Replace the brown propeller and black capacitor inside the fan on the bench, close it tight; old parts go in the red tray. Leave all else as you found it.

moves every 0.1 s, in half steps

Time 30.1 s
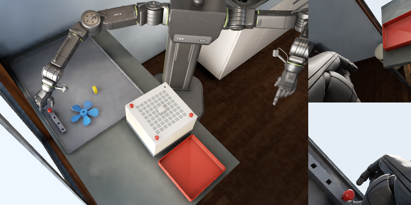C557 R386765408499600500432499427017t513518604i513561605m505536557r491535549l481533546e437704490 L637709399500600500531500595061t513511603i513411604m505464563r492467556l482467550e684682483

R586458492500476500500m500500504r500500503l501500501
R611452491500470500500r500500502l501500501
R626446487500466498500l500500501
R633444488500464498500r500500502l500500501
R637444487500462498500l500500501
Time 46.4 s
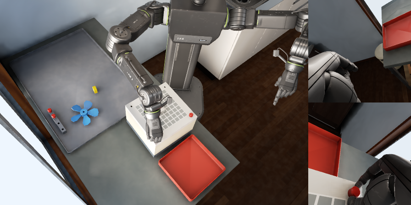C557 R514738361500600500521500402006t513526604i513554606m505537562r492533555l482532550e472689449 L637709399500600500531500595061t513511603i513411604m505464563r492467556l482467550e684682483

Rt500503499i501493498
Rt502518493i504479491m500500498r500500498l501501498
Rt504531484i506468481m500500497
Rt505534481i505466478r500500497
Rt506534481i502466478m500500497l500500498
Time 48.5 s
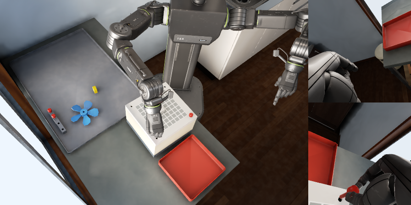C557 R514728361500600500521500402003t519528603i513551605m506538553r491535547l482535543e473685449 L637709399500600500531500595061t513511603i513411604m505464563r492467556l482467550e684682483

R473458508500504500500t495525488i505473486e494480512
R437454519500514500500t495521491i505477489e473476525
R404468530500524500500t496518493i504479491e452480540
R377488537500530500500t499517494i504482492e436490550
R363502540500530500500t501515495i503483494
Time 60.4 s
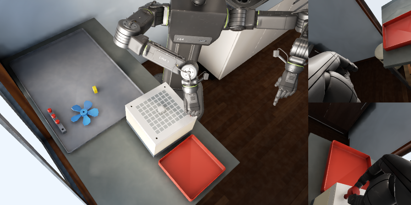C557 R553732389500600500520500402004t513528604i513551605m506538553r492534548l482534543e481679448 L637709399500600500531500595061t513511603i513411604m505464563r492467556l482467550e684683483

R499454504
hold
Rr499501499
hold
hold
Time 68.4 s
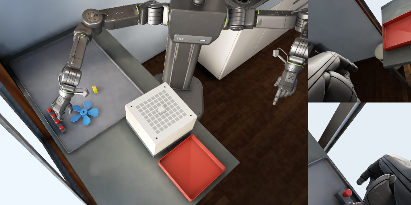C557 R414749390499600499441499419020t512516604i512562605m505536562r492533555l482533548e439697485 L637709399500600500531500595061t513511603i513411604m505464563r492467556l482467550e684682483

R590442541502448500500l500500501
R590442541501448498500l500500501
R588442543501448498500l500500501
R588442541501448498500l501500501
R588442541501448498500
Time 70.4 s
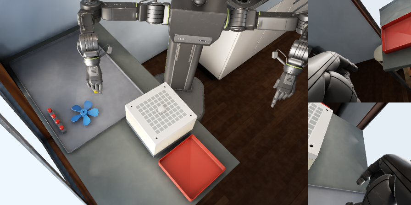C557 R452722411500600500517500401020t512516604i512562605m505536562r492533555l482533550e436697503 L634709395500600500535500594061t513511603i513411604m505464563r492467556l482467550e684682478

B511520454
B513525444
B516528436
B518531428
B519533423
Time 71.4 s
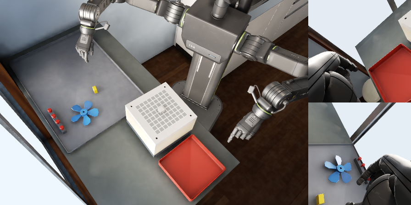C557 R436722455500600500466500406020t512516604i512562605m505536562r492533555l482533550e465697543 L586709352500600500576500565061t513511603i513411604m505464563r492467556l482467550e671682403

B517530431
B515527438
B513523447
B510518458
B507513470
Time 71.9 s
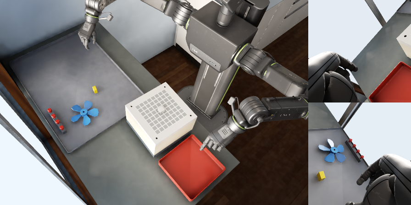C557 R435722473500600501449501414020t512516604i512562605m505536562r492533555l482533550e483697555 L563709343500600500587500549061t513511603i513411604m505464563r492467556l482467550e655682374

B504508482
hold
hold
hold
hold
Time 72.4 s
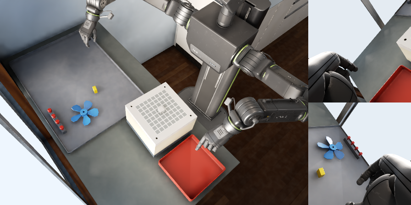C557 R435722476500600500447500415020t512516604i512562605m505536562r492533555l482533550e486697557 L560709343500600500588500547061t513511603i513411604m505464563r492467556l482467550e652682370

hold
hold
hold
hold
R524500482500502500500t500496500i500504500
R546502458500506500500t500494500i500506500
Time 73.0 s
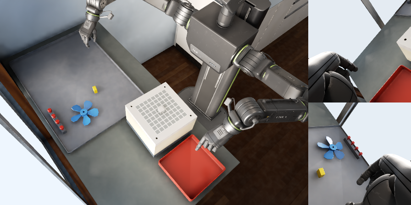C557 R436723475500600501447501415021t512516604i512563605m505536562r492533555l482533550e485697556 L560709343500600500588500547061t513511603i513411604m505464563r492467556l482467550e652682370

R575504432500510500500
R595504411500512500500i500503500
R606506402500514500500
R611506398500514500500e474460438
R612506396498514499500
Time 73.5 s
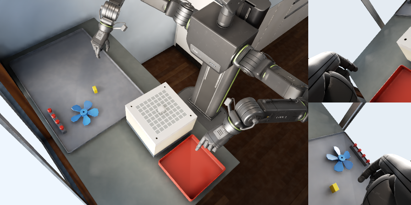C557 R451724461500600501441501419029t512511604i512568605m505536562r492533555l482533550e482693549 L560709343500600500588500547061t513511603i513411604m505464563r492467556l482467550e652682370

R612506396498512499500
R614506397498514499500
R614508397498514499500e479446384
R614508397498514499500e493426374
R612506396498514499500e509408368
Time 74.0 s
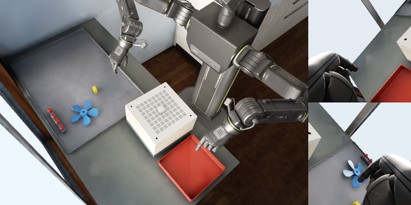C557 R473725440500600501433501426029t512511604i512568605m505536562r492533555l482533550e477683530 L560709343500600500588500547061t513511603i513411604m505464563r492467556l482467550e652682370

R612506396500514500500e523408358
R611506398499514502500e539410351
R611506398499514502500e551424347
R611506398498514499500e569426349
R611506398498514499500e576444352
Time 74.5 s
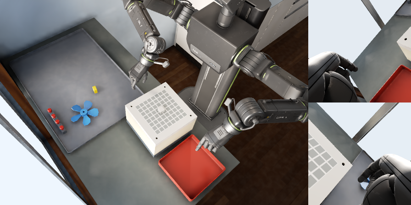C557 R497727416500600501426501433029t512511604i512568605m505536562r492533555l482533550e484665500 L560709342500600500588500547061t513511603i513411604m505464563r492467556l482467550e652682370

R611508398498514499500e590452356
R610510400497514501500e598466363
R603516407497514501500e596484374
R579532429e570504402
R550546459
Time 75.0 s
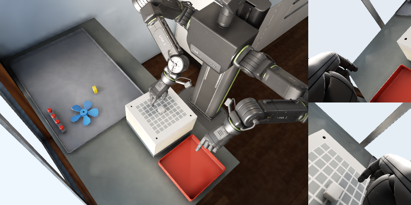C557 R517729396500600501420500441029t512511604i512568605m505536562r492533555l482533550e502659474 L560709342500600500588500547061t513511603i513411604m505464563r492467556l482467550e652682370

R524540482
hold
R502508501
hold
hold
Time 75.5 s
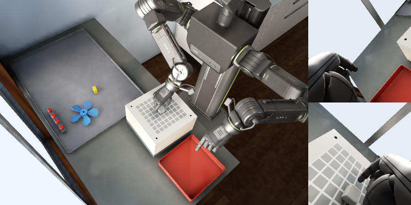C557 R520735394500600500419500441029t512511604i512568605m505536562r492533555l482533550e504661469 L560709342500600500588500547061t513511603i513411604m505464563r492467556l482467550e652682370

hold
hold
hold
R498500506
hold
hold
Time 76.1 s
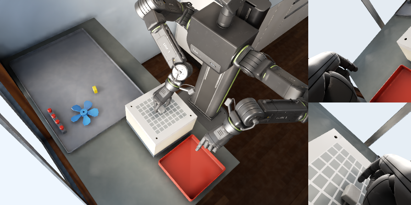C557 R520735394500600500419500441029t512511604i512568605m505536562r492533555l482533550e504661469 L560709342500600500588500547061t513511603i513411604m505464563r492467556l482467550e652682370

R498498503
hold
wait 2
R500512504t500505500i500495500
R500522504t500511500i500490500
R500522504t500512500i500488500
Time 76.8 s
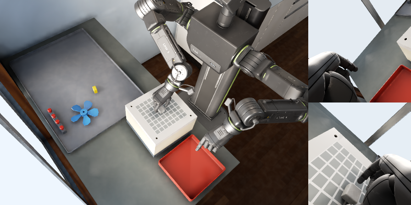C557 R520736394500600500419500441022t512515604i512564605m505536562r492533555l482533550e504662469 L560709342500600500588500547061t513511603i513411604m505464563r492467556l482467550e652682370

Rt500511500i500488500
Rt500509500i500494500
R501502503t500499500i500498499
Rt500502499i501493498m500500499l500500499
Rt501506498i502489497m500500497r500500497l500500498
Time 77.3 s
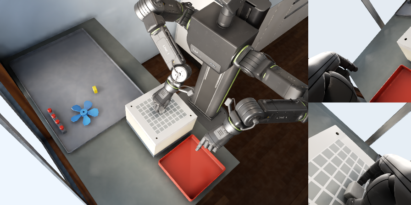C557 R520738394500600500419500441011t512522604i512556605m506537562r492533555l482533549e503662468 L560709342500600500588500547061t513511603i513411604m505464563r492467556l482467550e652682370

Rt501508498
Rt501509498i501490498m500500497l501500498
Rm500500497r500500498l501500498
Rr500500498
Rm500500497r500500498l500500498
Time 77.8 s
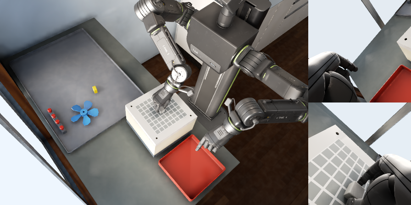C557 R520738394500600500419500441010t512523604i512555606m506537557r492533551l483533546e503662468 L560709342500600500588500547061t513511603i513411604m505464563r492467556l482467550e652682370

R500494504
R498470506m500500498r500500498l500500498
R492446512m500500498l500501498
R466440535e480472554
R436450563500498500500i502488496m500501498r500501499e458474580
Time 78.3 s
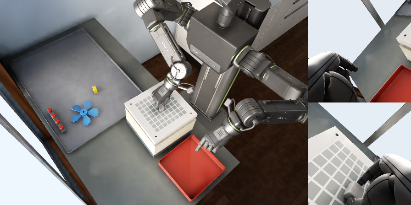C557 R518732395500600500419500441010t513523604i512555606m506537554r492533549l482534544e503660472 L560709342500600500588500547061t513511603i513411604m505464563r492467556l482467550e652682370

R408472588e441486602
R394488598e434498614
R389498602i502491498r500501499l500501499e436508621
R391500603e441516624
R391502603e446524627
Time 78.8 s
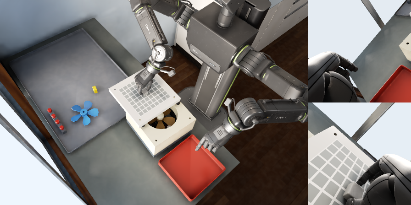C557 R498729413500600500420500440011t513522604i513554606m506538552r492535548l482535543e491659495 L560709342500600500588500547061t513511603i513411604m505464563r492467556l482467550e652682370

R390502605500498500500e453530632
R390504605t501510497r499501499e455550633
R390506605e458566635
R392516604502498501500e461586630
R392524602e472594625
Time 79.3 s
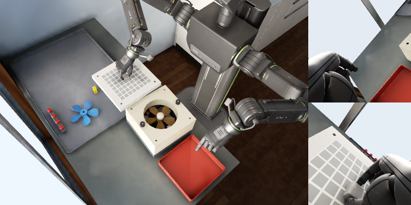C557 R476730434501600500421500439011t513523604i514555606m506538552r491535547l482535542e481669522 L560709342500600500588500547061t513511603i513411604m505464563r492467556l482467550e652682370

R394536601502498501500e481600614
R396546599e493598607
R399554597e502596596
R399558597e510592587
R400560595e516578575
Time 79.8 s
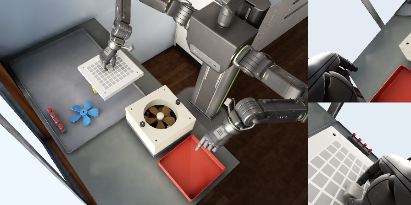C557 R456740453501600500422501438011t513523604i514555606m506538552r491536547l482535542e480689543 L560709343500600500588500547061t513511603i513411604m505464563r492467556l482467550e652683370

R399560594e520564565
R400562595502498501500e523554557
R400562595
R400560595
R402560594
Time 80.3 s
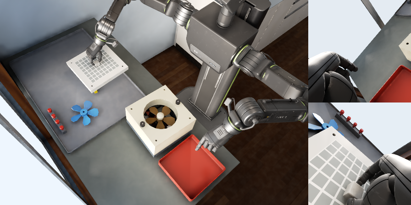C557 R435752472501600501422501437011t513523604i514555606m506538552r491536547l482535542e484700555 L560709343500600500588500547061t513511603i513411604m505464563r492467556l482467550e652682370

R405562591499498502500t502509498i500490497r500501500
R411564586
R433564564
R458560539
R482552517
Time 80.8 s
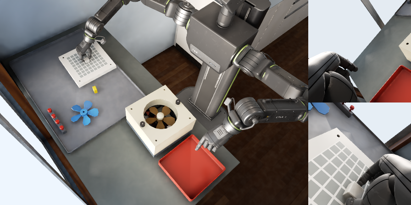C557 R419765487501600500423501436011t514522604i513554606m506538552r491536547l482535542e485704556 L560709343500600500588500547061t513511603i513411604m505464563r492467556l482467550e652682370

R496544507
R501528503
hold
hold
hold
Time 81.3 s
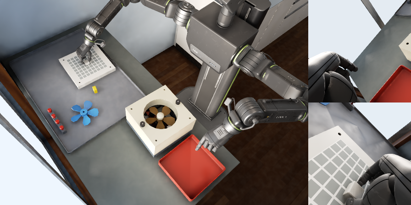C557 R418771487500600500423500437011t514522604i513554605m506538552r491536547l482535542e484705555 L560709343500600500588500547061t513511603i513411604m505464563r492467556l482467550e652682370

hold
Rt500505499i501496499
Rt500501500i500500501
Rt500499500i500501500
R503498499t500498500i500501500
R503492499t500497500i500502499
R503482499t500497500i500502500
R502470501t500492500i500509500m500499504r500499503l500499502
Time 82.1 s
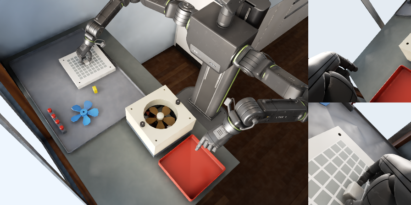C557 R419770487500600500423500437016t514519604i512557605m506538552r491536547l482535542e484704555 L560709343500600500588500547061t513511603i513411604m505464563r492467556l482467550e652682370

R506464499t499488500i500513500m500499505l500498504
R524464482500504500500t499491500m500500506r500498506l500499503
R545466460500508500500m499500505r500500503l501499505
R573466435500512500500m499500504r500500503
R592462416500516500500m500500503
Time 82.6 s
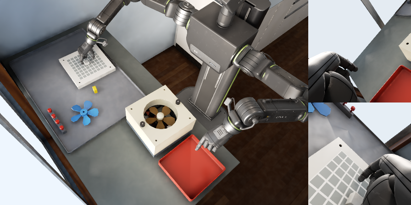C557 R424764482500600501421501439032t513508604i512570606m505537560r491535553l482533548e485704556 L560709343500600500588500547061t513511603i513411604m505464563r492467556l482467550e652682370

R606460406500518500500r500500502
R611458402500518500500l500500501
R612458401500518500500e470468443
R612458401500518500500r500499501
R612456401500518500500
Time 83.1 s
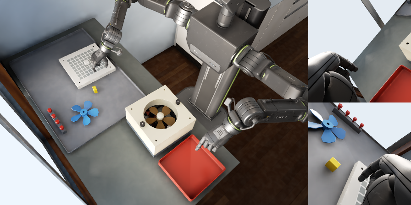C557 R443757465500600501414500448033t513508604i512570605m505537562r491535555l482533550e480699548 L560709343500600500588500547061t513511603i513411604m505464563r492467556l482467550e652683370

R612456401500518500500
R612458401498518499500e469446385
R612458401498518499500e480424368
R612458401498518499500e496400355
R613458402500518500500e517384344
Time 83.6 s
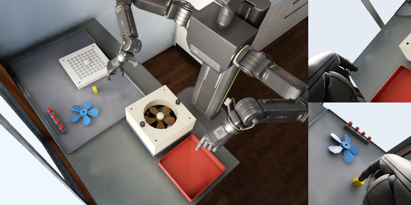C557 R467748443500600500408500460033t513508604i512570605m505537562r491534555l482533550e475687525 L560709343500600500588500547061t513511603i513411604m505464563r492467556l482467550e652682370

R612458403500518500500e541378341
R611458402500518500500e565378340
R611462402500520500500e587384339
R612466401500520500500e608396344
R613476402500520500500e614422350
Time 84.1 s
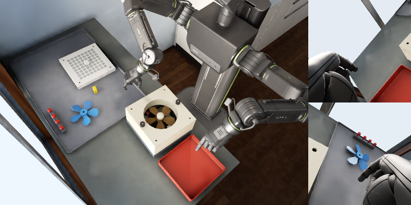C557 R489740423500600501404500473033t513508604i512570605m505537562r491534555l482533550e487664494 L560709342500600500588500547061t513511603i513411604m505464563r492467556l482467550e652682370

R614484400500518500500e606458361
R614492400498516499500e603484369
R614500400498516499500
R609518404498516499500e575542384
R599536416498516499500e561562394
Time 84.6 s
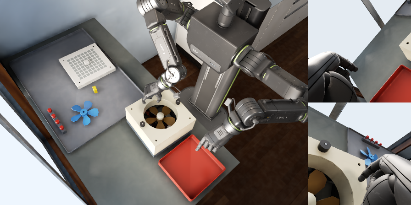C557 R511739402500600501401500485033t513508604i512570605m505537562r491534555l482533550e507660467 L560709342500600500588500547061t513511603i513411604m505464563r492467556l482467550e652682370

R571554441e536568418
R539562468e514562445
R515548491
R504528500
hold
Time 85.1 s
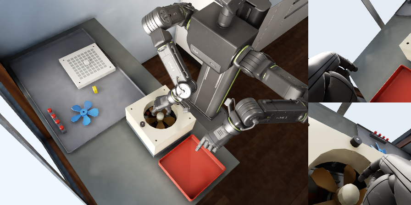C557 R520749394500600501401501490033t513508604i512570605m505537562r491534555l482533550e511670456 L560709342500600500588500547061t513511603i513411604m505464563r492467556l482467550e652682370

hold
hold
hold
R499510502t500506500i500495500
R499520502t500512500i500489500
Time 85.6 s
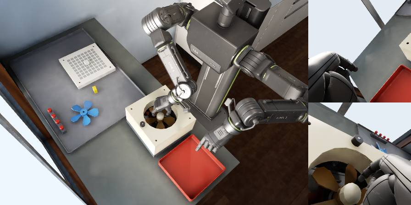C557 R520749394500600500401500490031t513509604i512569606m505537562r491534555l482533550e511670456 L560709342500600500588500547061t513511603i513411604m505464563r492467556l482467550e652682370

R499522502t500512500i500488500
Rt500504500i500497500
Rt500506499i501492498r500500499l500500499
Rt502517496i503482495m500500497r500500498l500500498
Rt503527491i504473490r500500497l501500498
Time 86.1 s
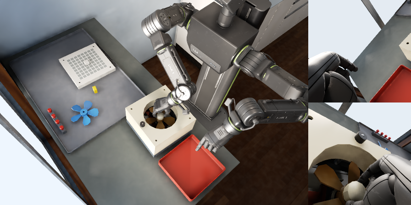C557 R520752394500600500401500490016t513519604i513559605m506537561r492534554l482533549e511672455 L560709342500600500588500547061t513511603i513411604m505464563r492467556l482467550e652682370

Rt503527490i504473489l501501498
Rt503529490i504472489m500500497r500500498l501501498
R501498503500494500500r500500498e490510501
R501500503500454500500m500500497r500500498l500500498e455518521
R499500502500410500500t503528489m500500497r500500498e436504547
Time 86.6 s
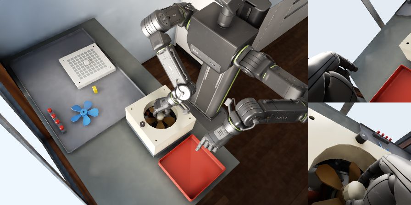C557 R520752394500600501401501484014t513520604i513558605m506537557r492534551l482534546e509673456 L560709342500600500588500547061t513511603i513411604m505464563r492467556l482467550e652682370

R501500503500372500500
R501500503498356499500m500500498r500501498l500500498e403516585
R502500504498348499500e390546593
R502500504498348499500
R501500506498352499500m500501499r500501499l500501499
